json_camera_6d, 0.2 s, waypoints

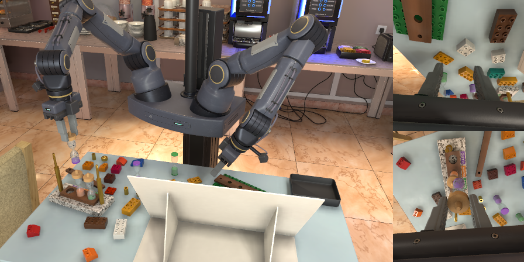R -389 10 983, 2 89 46, 35 -44 83, 32. L 72 127 1079, -47 67 57, -46 36 -81, 46. Base. Camera 742, 3 -88 -48
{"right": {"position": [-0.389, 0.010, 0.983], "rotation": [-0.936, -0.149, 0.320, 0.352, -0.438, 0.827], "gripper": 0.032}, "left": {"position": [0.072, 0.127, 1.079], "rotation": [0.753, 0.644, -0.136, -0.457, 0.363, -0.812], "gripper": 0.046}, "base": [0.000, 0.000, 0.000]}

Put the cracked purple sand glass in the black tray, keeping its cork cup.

{"right": {"position": [-0.335, 0.017, 0.995], "rotation": [-0.930, -0.063, 0.363, 0.353, -0.439, 0.826], "gripper": 0.000}, "left": {"position": [0.016, 0.107, 1.063], "rotation": [0.646, 0.763, 0.038, -0.407, 0.385, -0.828], "gripper": 0.046}, "base": [0.000, 0.000, 0.000]}
